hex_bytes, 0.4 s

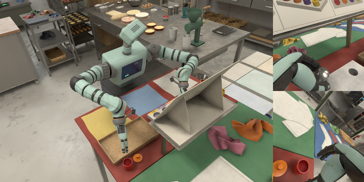R -117 839 631, 0 100 0, 11 0 -99, 66, tips 13 1 105, 18 79 105, 4 79 105. L 206 886 945, -46 84 -28, -51 0 86, 30, tips 13 -17 104, 17 -59 105, 3 -60 105. Base. Camera 1828, -4 62 78, 100 7 0

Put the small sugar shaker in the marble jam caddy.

8008008008008008002F08008008008008008008008008007DD7FD822800800800CF5800800800800800800800800800800800800
